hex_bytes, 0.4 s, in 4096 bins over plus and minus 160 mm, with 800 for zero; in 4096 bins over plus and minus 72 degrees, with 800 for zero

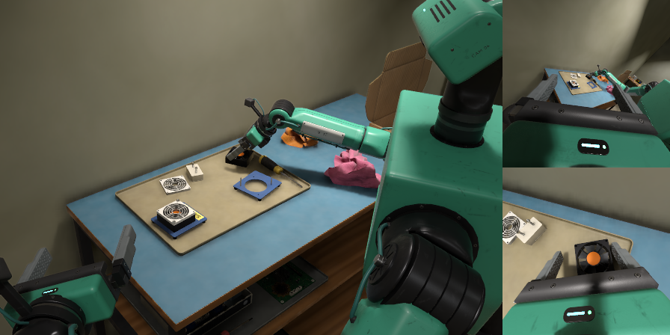R -5 802 1378, -63 74 22, 33 0 94, 97. L -194 438 479, -4 7 100, 94 -33 6, 110. Base. Camera 853, 3 53 84, 100 -5 0

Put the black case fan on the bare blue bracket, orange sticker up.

7048748B88047FF7FA1F6801802803800800800000800800800
